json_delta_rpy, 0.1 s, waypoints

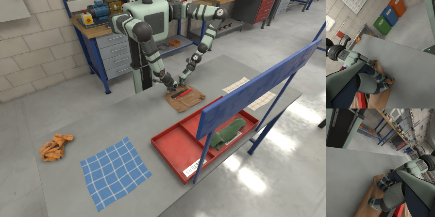R 362 -35 13, 1 -1 -100, -42 91 -1, 35, tips 13 15 105, 18 62 105, 3 63 105, -11 63 102. L 340 88 16, -1 1 -100, 1 100 1, 0, tips 13 -32 105, 18 -43 106, 7 -43 106, -11 -38 102. Base. Camera 1082 -582 770, -58 39 -72, 57 82 -1

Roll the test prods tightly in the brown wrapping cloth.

{"right": {"position": {"x": 0.1, "y": -0.5, "z": -1.7}, "rotation": {"roll": 0.0, "pitch": 0.0, "yaw": -0.1}, "grip": 0.19, "thumb": {"thumb_x": 0.0, "thumb_y": 5.0, "thumb_z": 0.0}, "index": {"index_x": 0.0, "index_y": -3.9, "index_z": 0.0}, "middle": {"middle_x": 0.0, "middle_y": -3.8, "middle_z": 0.0}, "ring": {"ring_x": 0.0, "ring_y": -5.1, "ring_z": 0.0}}, "left": {"position": {"x": 0.5, "y": -0.1, "z": -0.2}, "rotation": {"roll": 0.0, "pitch": -0.2, "yaw": -0.5}, "thumb": {"thumb_x": 3.1, "thumb_y": -31.8, "thumb_z": -16.1}, "index": {"index_x": -3.0, "index_y": 18.4, "index_z": -9.0}, "middle": {"middle_x": -2.6, "middle_y": 9.8, "middle_z": -6.0}, "ring": {"ring_x": 0.0, "ring_y": 0.1, "ring_z": 0.0}}, "base": {"forward": 0.2, "left": 0.0, "turn_left": 0.0}}
